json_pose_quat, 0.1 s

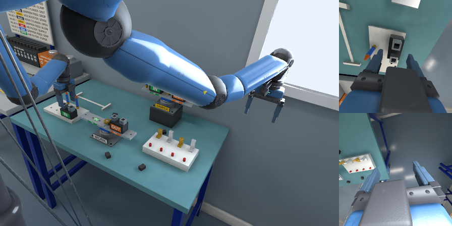R 625 -512 318, 0 0 -100, 0 -100 0, 94. L 477 410 110, 0 0 -100, -100 -1 0, 68. Base. Camera -227 -509 779, 76 35 -55, 47 -88 10
{"right": {"position": [0.625, -0.512, 0.318], "rotation": [0.000, -1.000, 0.000, 0.000], "gripper": 0.094}, "left": {"position": [0.477, 0.410, 0.110], "rotation": [0.001, 0.711, -0.704, -0.003], "gripper": 0.068}, "base": [0.000, 0.000, 0.000]}

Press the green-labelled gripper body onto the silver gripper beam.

{"right": {"position": [0.625, -0.511, 0.319]}, "left": {"rotation": [0.001, 0.711, -0.703, -0.003]}}
